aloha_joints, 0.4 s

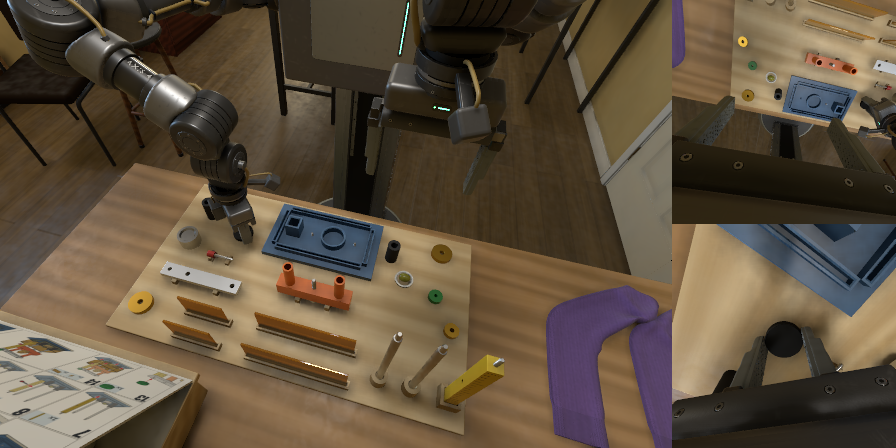R joints 96 23 -118 114 -65 -5 -136, 447 -176 823, -1 0 -100, 71 71 -1, 41. L joints 131 18 -109 97 -81 38 165, 504 154 1146, 0 0 -100, 0 -100 0, 110. Torso joints 704. Base. Camera 829 128 1442, -59 -14 -80, -26 96 2
[2.290, 0.317, -1.898, 1.686, -1.420, 0.665, 2.877, 1.00, 1.673, 0.407, -2.055, 1.997, -1.129, -0.086, -2.379, 0.37, 0.704, 0.000, 0.000, 0.000]

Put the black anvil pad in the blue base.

[2.290, 0.317, -1.898, 1.685, -1.420, 0.666, 2.875, 1.00, 1.759, 0.426, -2.011, 2.056, -1.173, -0.009, -2.337, 0.35, 0.704, 0.000, 0.000, 0.001]
